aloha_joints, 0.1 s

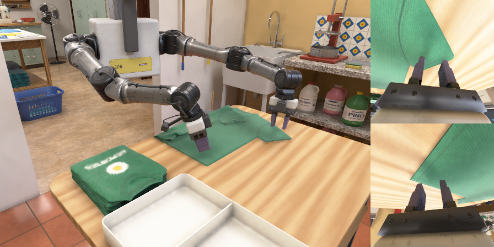R joints 76 -4 -62 37 68 -77 151, 708 46 52, 15 32 -94, -91 43 0, 34. L joints 81 37 -78 46 87 -83 -49, 696 393 50, 8 -13 -99, 84 54 0, 34. Torso joints 240. Base. Camera 1373 -365 482, -81 42 -42, 45 89 1
[1.406, 0.640, -1.367, 0.803, 1.517, -1.455, -0.857, 0.36, 1.324, -0.072, -1.082, 0.647, 1.193, -1.349, 2.630, 0.36, 0.240, 0.000, 0.000, 0.000]

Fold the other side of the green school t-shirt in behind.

[1.399, 0.594, -1.358, 0.700, 1.517, -1.429, -0.905, 0.36, 1.326, -0.103, -1.072, 0.568, 1.189, -1.304, 2.608, 0.36, 0.240, 0.000, 0.000, 0.000]
